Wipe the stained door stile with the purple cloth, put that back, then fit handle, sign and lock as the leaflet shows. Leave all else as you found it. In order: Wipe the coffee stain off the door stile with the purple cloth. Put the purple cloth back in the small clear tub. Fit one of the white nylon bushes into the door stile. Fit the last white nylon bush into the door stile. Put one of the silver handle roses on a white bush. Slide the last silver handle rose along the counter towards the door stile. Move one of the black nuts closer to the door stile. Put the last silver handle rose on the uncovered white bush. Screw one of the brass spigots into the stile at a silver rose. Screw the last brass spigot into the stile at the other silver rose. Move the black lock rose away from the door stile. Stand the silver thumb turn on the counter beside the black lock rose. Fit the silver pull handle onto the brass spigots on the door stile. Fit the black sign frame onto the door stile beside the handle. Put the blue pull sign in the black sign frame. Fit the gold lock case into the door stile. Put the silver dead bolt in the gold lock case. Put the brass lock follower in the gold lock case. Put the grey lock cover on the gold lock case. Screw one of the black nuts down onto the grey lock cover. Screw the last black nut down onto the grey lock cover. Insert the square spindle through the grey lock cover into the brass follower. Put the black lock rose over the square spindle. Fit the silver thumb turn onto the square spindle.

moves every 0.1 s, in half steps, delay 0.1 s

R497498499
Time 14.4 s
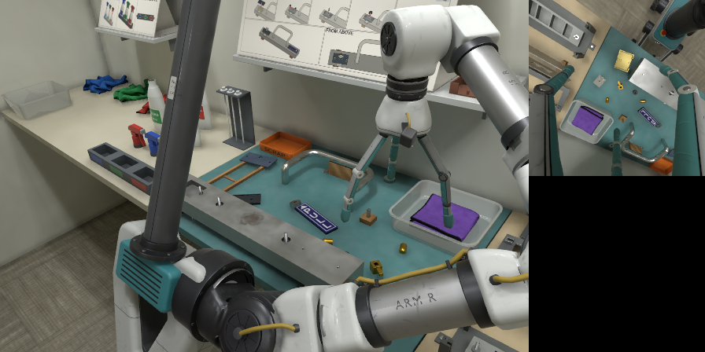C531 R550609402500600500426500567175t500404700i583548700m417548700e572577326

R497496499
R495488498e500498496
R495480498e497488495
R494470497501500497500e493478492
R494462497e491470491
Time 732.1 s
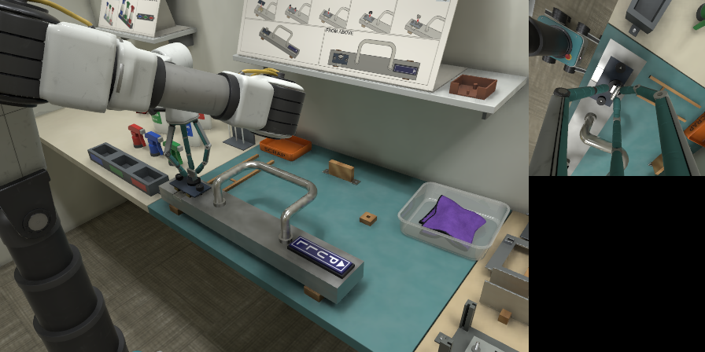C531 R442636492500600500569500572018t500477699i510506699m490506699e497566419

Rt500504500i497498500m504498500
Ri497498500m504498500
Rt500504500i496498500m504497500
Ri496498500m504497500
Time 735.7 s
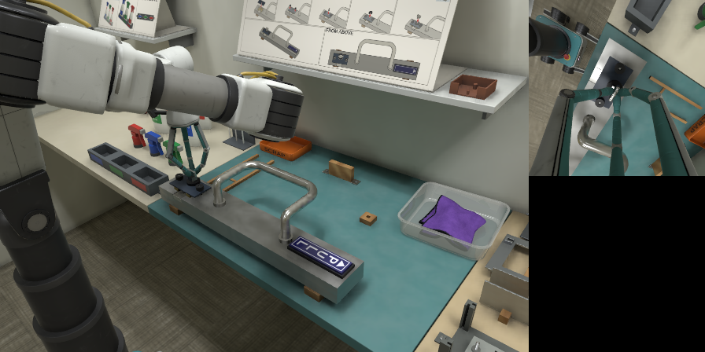C531 R442638492500600500569500572001t500487697i504502699m497502699e497567419

R496494497
hold
R497496499
hold
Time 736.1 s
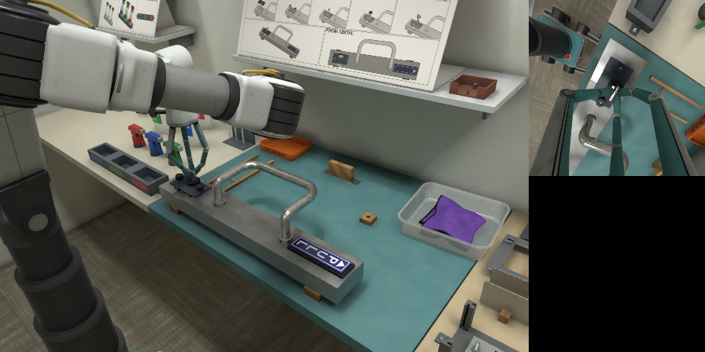C531 R442637492500600500569500572001t500487697i504502699m497502699e498566419

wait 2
Rt500509497i487493494m513492494
Rt500501500i500500501m500500501
Rt500499500i501500500m499500500
Rt500499500i501500500m499500500
Rt500498500i501500499m499500499
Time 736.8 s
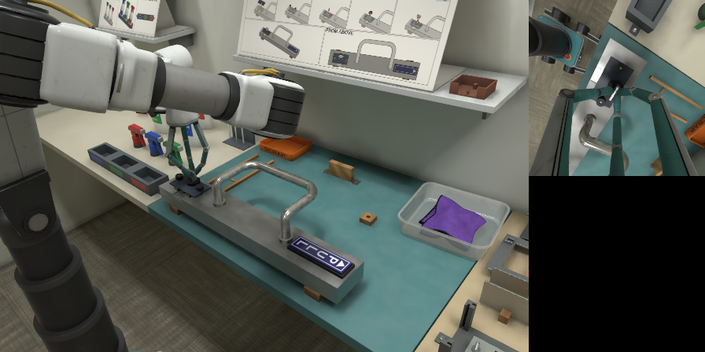C531 R442637492500600500569500572006t500484698i505503700m495503700e498566419

Rt500498499i502501499m498501499
Rt500490501i511506500m489506500
Rt500484501i517510500m483510500
Rt500483501i518510500m482510500
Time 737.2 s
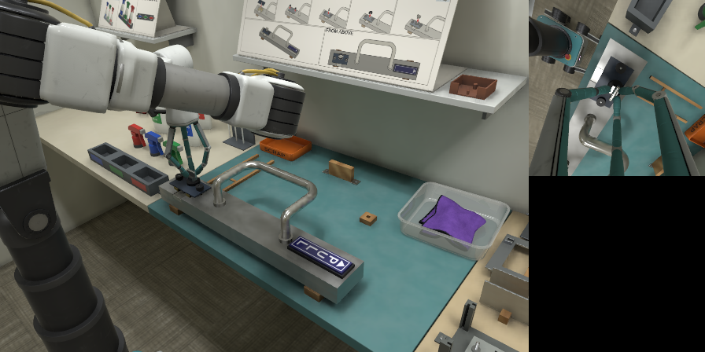C531 R442637492500600500569500572029t500473699i516509699m484509700e498566419

Rt500491501
Rt500498501i505503500
Rt500502500
Rt500504500
hold
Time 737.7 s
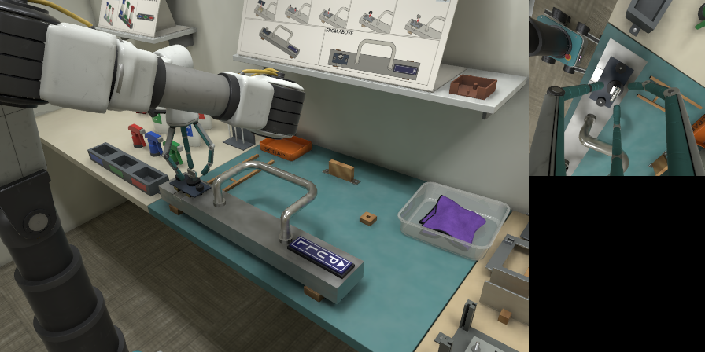C531 R442637492500600500569500572051t500465699i527515699m473515699e498566419

hold
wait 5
R500490500
R504478500
R511456499
